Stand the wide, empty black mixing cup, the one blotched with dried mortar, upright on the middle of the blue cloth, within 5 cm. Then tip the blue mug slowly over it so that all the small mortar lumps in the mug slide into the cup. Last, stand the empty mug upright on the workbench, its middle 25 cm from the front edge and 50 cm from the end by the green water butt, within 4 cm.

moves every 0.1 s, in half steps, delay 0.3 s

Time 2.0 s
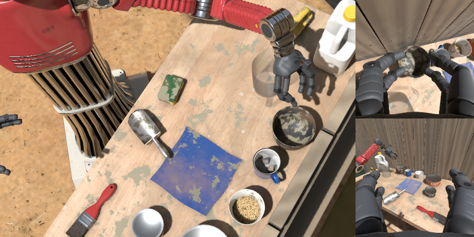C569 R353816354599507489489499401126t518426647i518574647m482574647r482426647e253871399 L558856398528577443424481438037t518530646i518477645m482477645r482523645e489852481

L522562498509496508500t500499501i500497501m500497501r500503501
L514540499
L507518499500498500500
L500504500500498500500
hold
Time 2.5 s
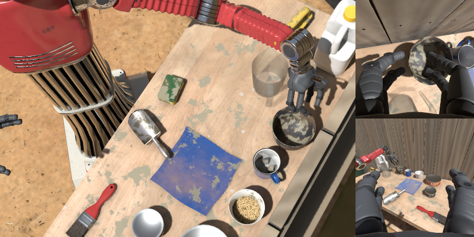C569 R353816354599507489489499401126t518426647i518574647m482574647r482426647e253871399 L566878399519587454430479432040t518528647i518473646m482472646r482528646e492847475

L500498500
hold
hold
L500504503
L498514504
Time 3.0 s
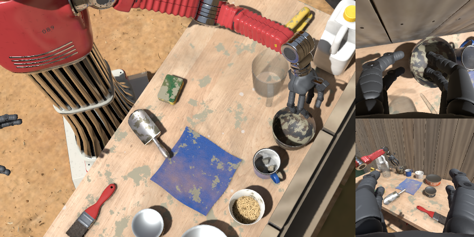C569 R353816354599507489490499401126t518426647i518574647m482574647r482426647e253871399 L566879398520587454431479431040t518528647i518472647m482472647r482528647e492847474

L498530504e490518498
L501546502t500499500i500501500m500501500r500499500e489522493
L502552496t500495500i500504500m500504500r500496500e490520490
L504548492t500492500i500508500m500508500r500492500
L502536493t500490500i500510500m500510500r500490500
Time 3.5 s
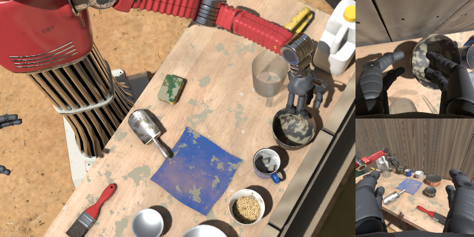C569 R353816354599507489490499401126t518426647i518574647m482574647r482426647e253871399 L566885399520587454431479431040t518528647i518472647m482472647r482528647e491849474

L502524496t500494500i500505500m500505500r500495500
L502510499t500494500i500506500m500506500r500494500
Lt500497499i500504499m500504499r500496499
Lt500490496i500514495m500514495r500486495
Lt500499500i500502500m500502500r500498500
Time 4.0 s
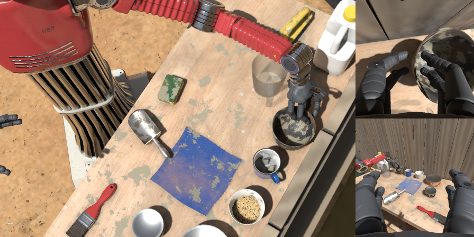C569 R353816354599507489490499401126t518426647i518574647m482574647r482426647e253871399 L567895397520587454431479431021t518518647i518481647m482481647r482519647e489853471

Lt500496499i500506498m500506498r500494498
Lt500504502i500495502m500496502r500504502
hold
L498494501i500496502m500496502r500504502
hold
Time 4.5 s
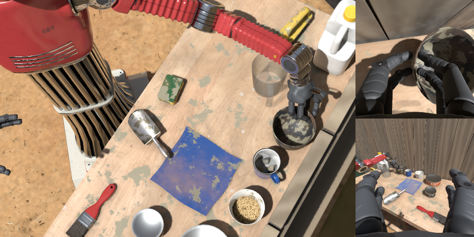C569 R353816354599507489490499401126t518426647i518574647m482574647r482426647e253871399 L567896397520587454431479431007t518512646i518489645m482489645r482511645e489853471

hold
hold
Lt500498500i500502500m500502500r500498500
Lt500495500i500505500m500505500r500495500
Lt500495500i500505500
Lt500495500i500505500m500505500r500495500
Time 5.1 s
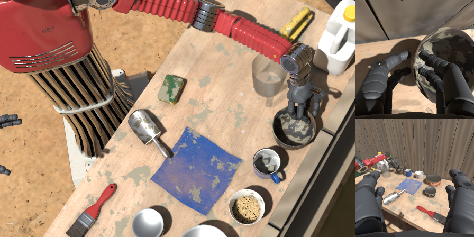C569 R353816354599507489490499401126t518426647i518574647m482574647r482426647e253871399 L567895397520587454431479431014t518515647i518485647m482485647r482515647e489853471

Lt500495500i500506500m500505500r500495500
Lt500499500i500505500m500501500r500495500
Lt500498499i500502499m500503499r500498499
Lt500487493i500518490m500519490r500481490
Lt500477486i500531479m500533479r500469479
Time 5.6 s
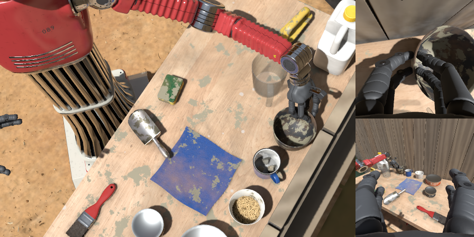C569 R353816354599507489490499401126t518426647i518574647m482574647r482426647e253871399 L567895397520587454431479431001t518508647i518491647m482491647r482509647e489853471

Lt500479488i500529481m500530481r500470481
Li500528482m500529482r500472482
Li500528483
L498494501
L496484501
L496472501
L492458499
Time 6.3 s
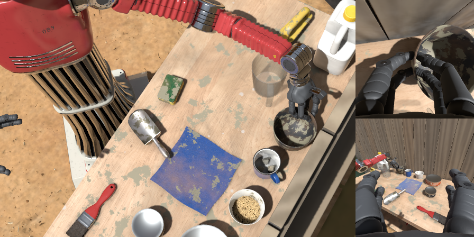C569 R353816354599507489490499401126t518426647i518574647m482574647r482426647e253871399 L567895397520587454431480431000t518507646i518494645m482493646r482506646e489853471

L489452499
L489458499t500477487i500531480m500532480r500468479e503496503
L493470501t500475485i500535476m500535476r500465475
L497482500t500472482i500538472m500539472r500462471
L498492501
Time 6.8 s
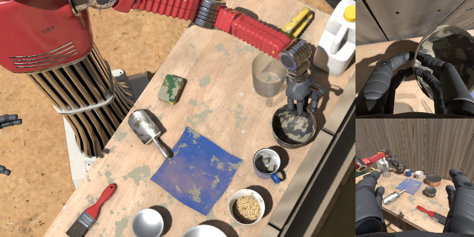C569 R353816354599507489490499401126t518426647i518574647m482574647r482426647e253871399 L565887397520587455431480431000t518507646i518494645m482493646r482506646e490851473

hold
hold
L490492500498502501500
L478484502498504501500
L458472503500508500500
L439464498500512500500
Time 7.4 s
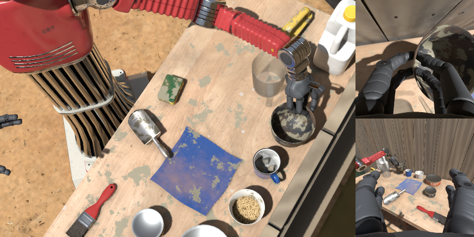C569 R353816354599507489490499401126t518426647i518574647m482574647r482426647e253871399 L564884397520587454431480431000t518506645i518494645m482493646r482506645e490851473

L423462490498514501500e487520518
L412462483498516501500e484522513
L408466474500516500500e488518507
L406472465501516502500e492514499
L406482460500518503500e492514491
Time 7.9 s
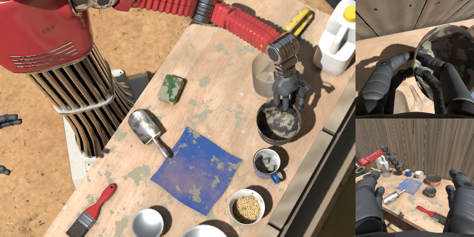C569 R353816354599507490490499401126t518426647i518574647m482574647r482426647e253871399 L551877396516587452425479437000t518506645i518494645m482493646r482506645e488854479

L408488453498518501500e492512486
L412496450498518501500e492512481
L412504448500518503500e493514475
L418514445500516503500e492516471
L421522443498516501500e488518469
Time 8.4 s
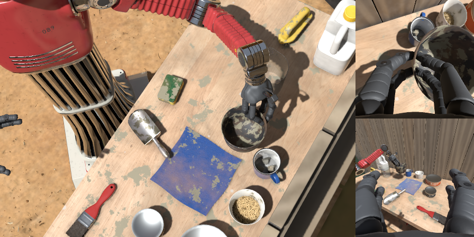C569 R353816354599507489490499401126t518426647i518574647m482574647r482426647e253871399 L526871386509587451416480450000t518506645i518494645m482493646r482506645e485858478

L423532446498516501500e483522470
L427542448498516501500e479524471
L438552455498514501500e477526475
L447558463500512500500e475528482
L460554473500508500500
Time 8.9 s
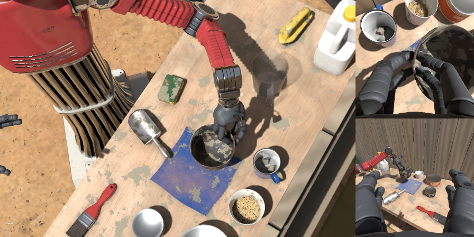C569 R353816354599507489489499401126t518426647i518574647m482574647r482426647e253871399 L503877371500587450409479463000t518506645i518494645m482493646r482506645e482862471

L473540483498504501500
L485528491
L493514498499502498500t501479488i500530481m500531481r500470480
L498504501t500492497i500511495m500511495r500489495
L498500501t500501500i500500501m500500501r500500501
